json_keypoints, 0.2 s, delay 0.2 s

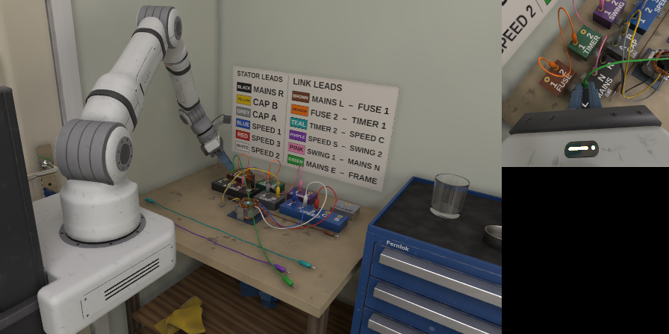R 678 146 91, 35 -44 -83, -78 -62 0, 11. Base. Camera -376 -642 602, 78 52 -36, 56 -82 3
{"arm": {"points": [635.6, 199.4, 190.5, 689.6, 155.8, 91.4, 665.4, 136.7, 91.4]}, "base": [0.0, 0.0, 0.000]}

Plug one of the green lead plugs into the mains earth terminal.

{"arm": {"points": [635.1, 201.5, 177.8, 685.5, 152.7, 79.9, 669.8, 140.3, 80.1]}, "base": [0.1, 0.0, 0.000]}
